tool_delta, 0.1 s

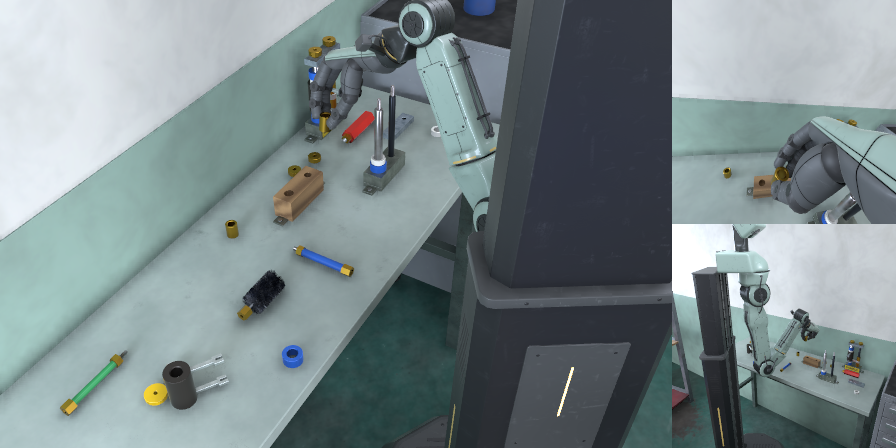R -36 701 1095, -37 90 -22, -52 0 85, 15, tips 20 39 148, 31 74 149, 7 73 149, -14 52 68. Base. Camera 952, -2 66 75, 100 3 0

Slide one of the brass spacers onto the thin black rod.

R460520470500499501485t501510497i499495499m500495498r500500500 B500500500
